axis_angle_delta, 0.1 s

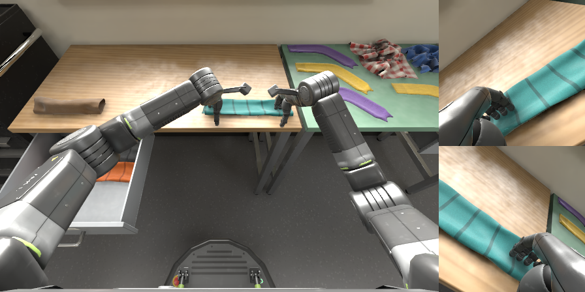R 586 -219 799, -5 5 -100, 100 0 -5, 71, tips 15 4 124, 21 89 125, 4 91 125, -13 90 122, -27 88 110. L 593 8 799, -5 -6 -100, -100 0 5, 71, tips 15 -4 124, 21 -89 125, 4 -90 125, -13 -90 122, -27 -88 110. Base. Head 0 52. Camera 107 -1 1323, 55 0 -84, 0 -100 0

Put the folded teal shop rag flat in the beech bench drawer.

right position: -1.7 0.0 -0.2; rotation: 0.10 -1.00 -0.01 0.5; gripper: 7.0; index: 0.0 0.0 0.0; middle: 0.0 -0.1 0.0; ring: 0.0 0.0 0.0; little: -0.1 0.3 -0.1
left position: -1.9 -0.1 -0.2; rotation: 0.18 -0.90 -0.39 0.1; gripper: 7.0; thumb: 0.0 0.0 0.0; index: 0.0 0.0 0.0; middle: 0.0 0.1 0.0; ring: 0.0 0.0 0.0; little: -0.1 -0.3 -0.1
base: 0.0 0.0 0.0
head: -0.1 0.0
